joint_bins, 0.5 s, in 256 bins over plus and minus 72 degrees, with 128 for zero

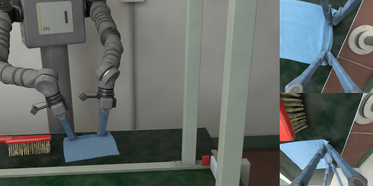R joints 54 17 -52 60 88 -95 -21, 661 -102 15, 9 28 -95, -98 18 -4, 2. L joints 71 -4 -81 25 106 -86 132, 681 18 14, 0 -16 -99, -98 18 -3, 2. Camera 1918 -401 649, -85 41 -34, 44 90 -1

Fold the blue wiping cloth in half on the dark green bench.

127 134 127 144 132 121 141 0 129 148 125 170 126 125 153 4
